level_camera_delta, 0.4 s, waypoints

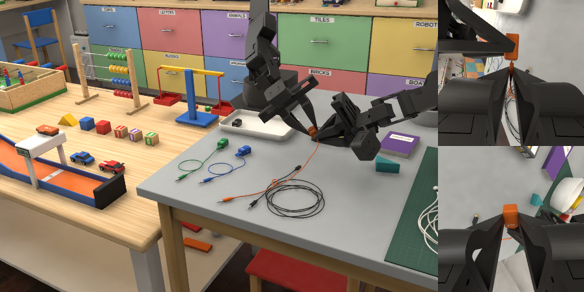R 185 432 902, 57 78 -27, 81 -59 -1, 17. L 193 439 868, -77 51 38, 55 83 0, 4. Camera 1275, -3 45 89, 100 6 0

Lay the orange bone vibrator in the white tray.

R495503534501500501490 L498500439499494500496
